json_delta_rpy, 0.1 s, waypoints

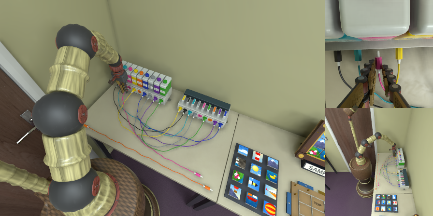R 645 308 877, 9 -1 -100, 0 -100 1, 13. Base. Camera 60 -253 1708, 54 25 -80, 44 -90 2

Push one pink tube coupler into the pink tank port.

{"arm": {"position": {"x": 9.3, "y": -0.6, "z": 1.0}, "rotation": {"roll": 0.1, "pitch": 0.0, "yaw": 0.2}, "grip": 0.00}, "base": {"forward": 0.5, "left": 0.0, "turn_left": 0.0}}
